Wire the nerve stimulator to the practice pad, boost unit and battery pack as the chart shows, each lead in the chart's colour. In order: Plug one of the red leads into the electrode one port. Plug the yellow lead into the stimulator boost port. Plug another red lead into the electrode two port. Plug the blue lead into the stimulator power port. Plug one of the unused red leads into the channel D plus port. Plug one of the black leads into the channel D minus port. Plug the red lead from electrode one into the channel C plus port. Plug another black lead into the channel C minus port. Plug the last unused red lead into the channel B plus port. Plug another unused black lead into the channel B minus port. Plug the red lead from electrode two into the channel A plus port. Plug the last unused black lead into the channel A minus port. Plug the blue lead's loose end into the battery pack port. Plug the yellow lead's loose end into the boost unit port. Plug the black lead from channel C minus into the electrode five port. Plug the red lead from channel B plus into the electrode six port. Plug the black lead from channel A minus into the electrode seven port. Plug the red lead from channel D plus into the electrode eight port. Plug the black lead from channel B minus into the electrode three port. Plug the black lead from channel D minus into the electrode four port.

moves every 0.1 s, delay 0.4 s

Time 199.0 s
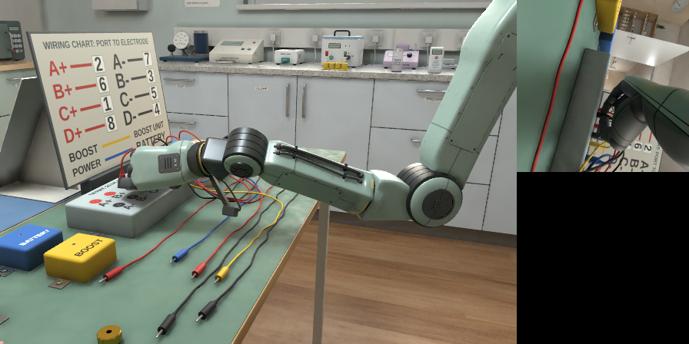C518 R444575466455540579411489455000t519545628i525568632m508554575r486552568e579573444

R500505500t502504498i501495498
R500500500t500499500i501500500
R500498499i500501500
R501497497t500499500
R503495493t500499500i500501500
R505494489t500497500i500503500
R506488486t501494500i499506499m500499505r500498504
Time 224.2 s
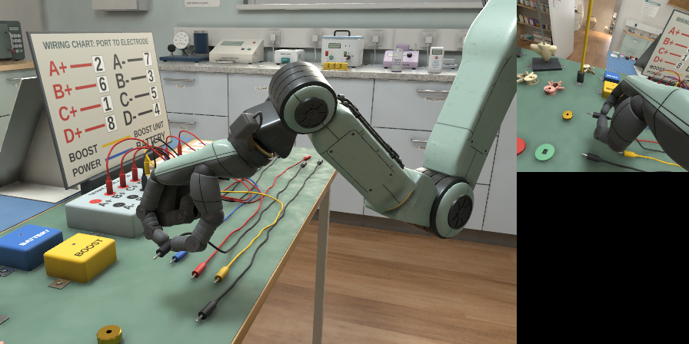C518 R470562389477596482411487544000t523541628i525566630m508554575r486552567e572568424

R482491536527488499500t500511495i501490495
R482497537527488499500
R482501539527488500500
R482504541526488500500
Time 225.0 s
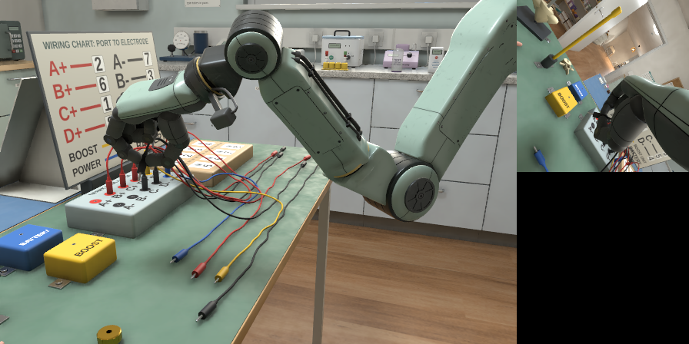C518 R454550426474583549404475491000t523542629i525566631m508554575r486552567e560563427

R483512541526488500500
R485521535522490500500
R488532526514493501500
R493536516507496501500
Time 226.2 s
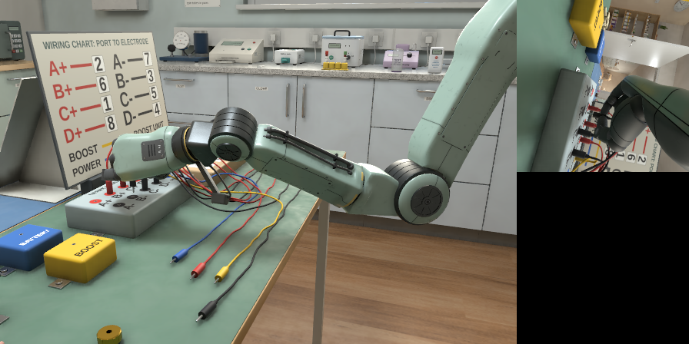C518 R440567456456544578411491455000t523542629i525566631m508554575r486552567e571570441

hold
R499503499500501501500
R499505498501501501500
R499505498
hold
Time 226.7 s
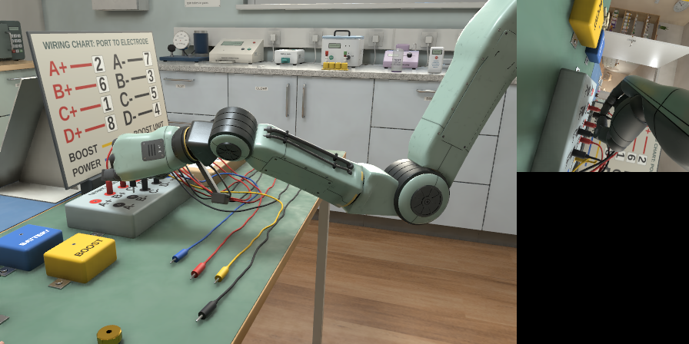C518 R440567456456544578411491455000t523542629i525566631m508554575r486552567e571570441

R500503500
R500505500
R500506500
R500505499
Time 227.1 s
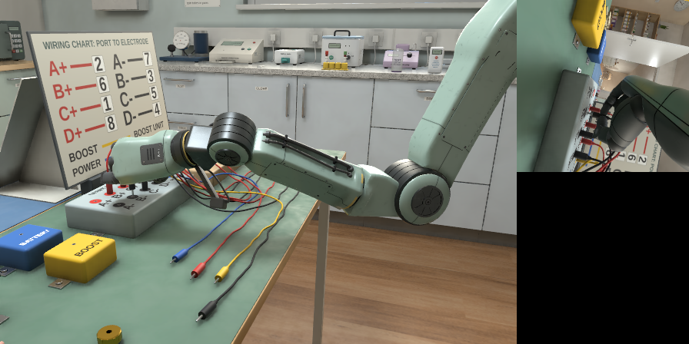C518 R440569456456543579411491455000t523542629i525566631m508554575r486552567e571570441

hold
hold
hold
Rt500506497
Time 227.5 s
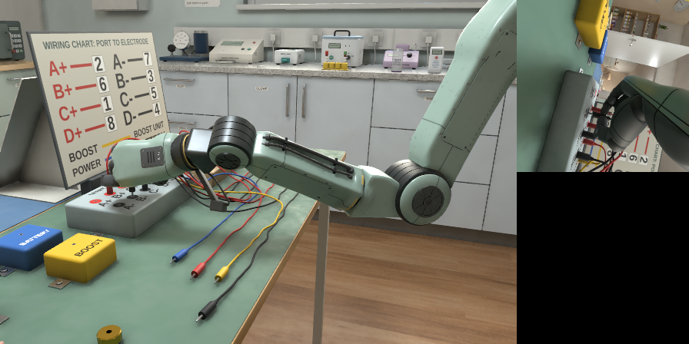C518 R440570456456543579411491455000t523542629i525566631m508554575r486552567e572571441

Rt501507496i501494497
Rt501508496i501493497
Rt500505497i500495498
Rt501506497
R500502500i501495498
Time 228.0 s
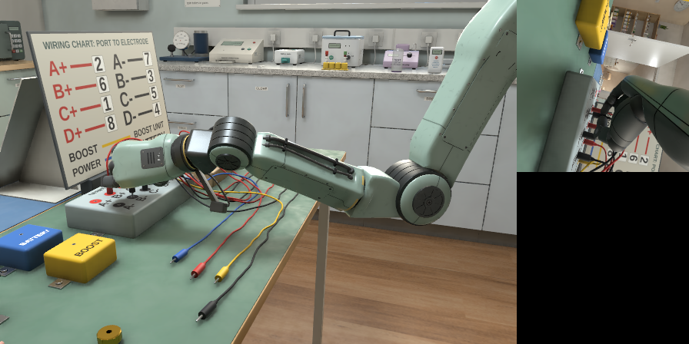C518 R440570456456543579411491455000t523542629i525566631m508554575r486552567e572571441

R500503500t501509496i502493497m500500501
R500504500t501511495i502491495
R500505500t501512494i502489494
R500505500t502514493i502487493
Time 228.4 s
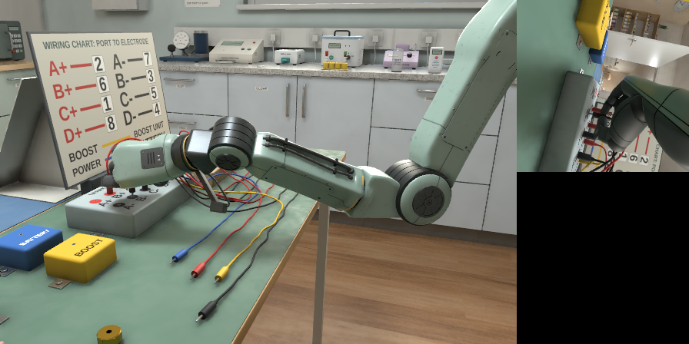C518 R440570456456543579411491455000t523542629i525566631m508554575r486552567e572571441

R500505500t502515492i502486492
Rt502517491i501484490
R501505501t503517490i499482488
Rm500500499
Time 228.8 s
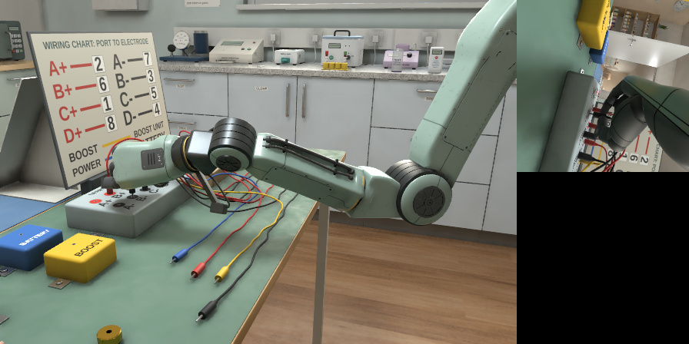C518 R440571456456543579411491455000t523542628i527566631m508554576r486552567e572571441

R500506500
R500509500
R501511500
R501512501
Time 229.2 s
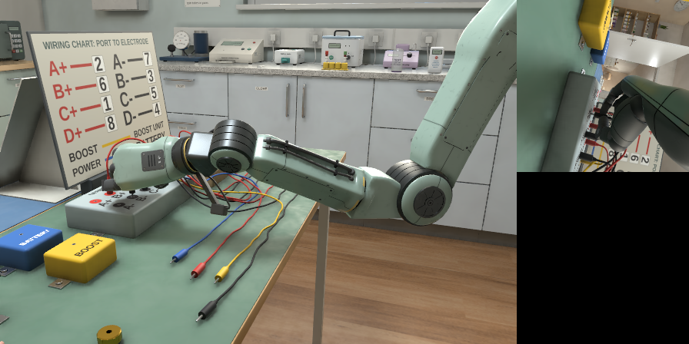C518 R440571456456543579411491455000t521543628i526566632m508554576r486552567e573571441

R501514501
R501515501
Rt506516491
R501510500
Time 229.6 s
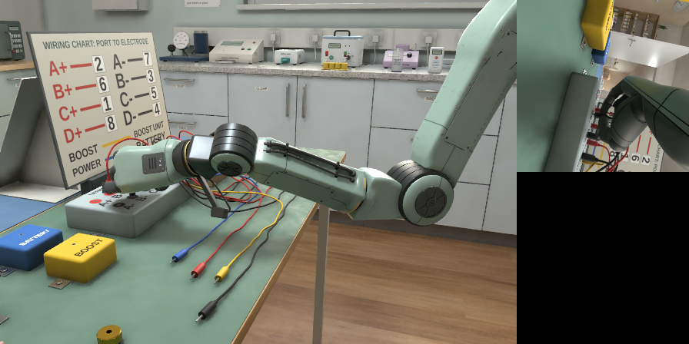C518 R440573456456543579411490455000t520543628i526567632m508554575r486552567e573571441

hold
hold
R501505500t504508496i501491495
R500500499t500501500i500499500
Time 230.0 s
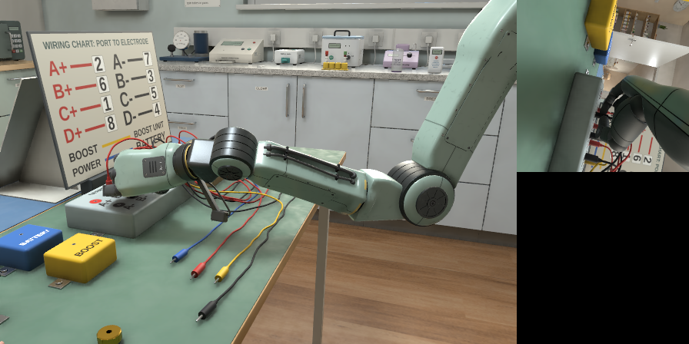C518 R440574456456543579411490455000t520543628i526567632m508554575r486552567e573571441

R501498498t500499500i500501500
R502497497
R503496494t500499500i500501500
R505493490t500498500i500501500
R507487486t500495500i499506499m500499502r500499502
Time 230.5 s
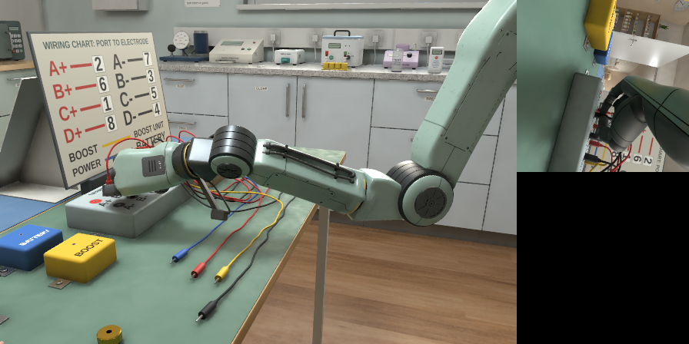C518 R440574455456543579411491455000t521543628i526568632m508554575r486552567e573571441

R509481483499501500500t500493501i498508499m500499507r500498506
R514479478492502498500t501495501i498506499m500500508r500497508
R518479475485504496500t501499500m500500507r500498508
R520481474478507495500t501501500m500500507r500499506
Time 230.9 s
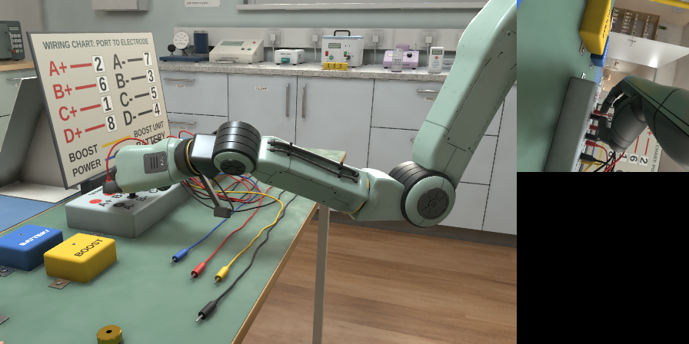C518 R442570451456543579411491455002t521540628i526570632m508554576r486551568e574571439

R519484475474508494500r500500504
R519488478472508493500m500500504
R518492480472508493500
R518497480472508493500
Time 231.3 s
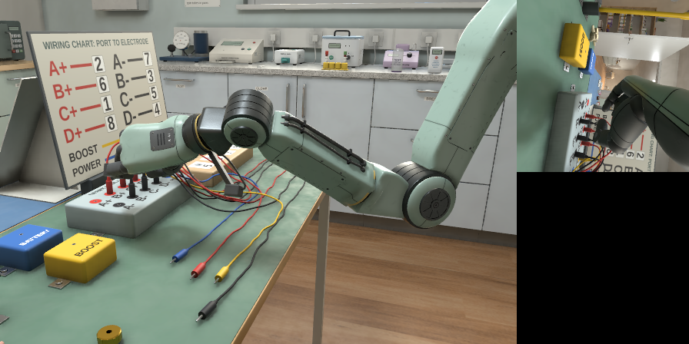C518 R451560439464564568407486465008t522537629i524576631m508553587r487548578e571570436

R518501480471509493500
R518506480471509493500
R518510480471508493500
R518515482471508492500
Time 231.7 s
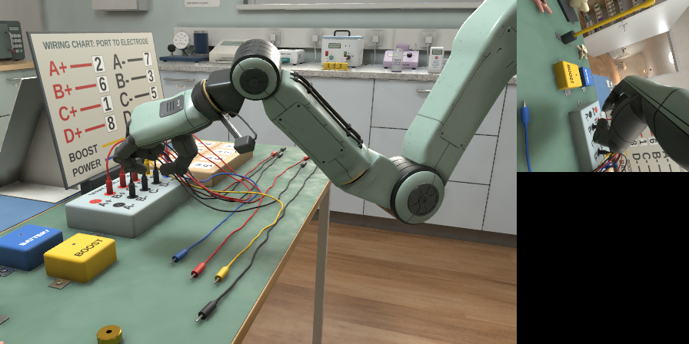C518 R460559429478590538403484482008t522537629i524576631m508553589r487549579e565567435

R518520483471508492500
R520526481472508493500
R521531479473508494500
R519534480478506495500
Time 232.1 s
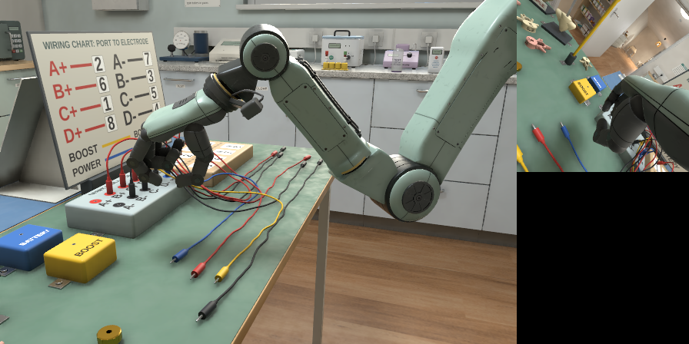C518 R468563420490599504401490498008t522537629i524576631m508553589r487549579e566568437

R515535484485504497500
R509532490492502498500
R504527495
R501516498
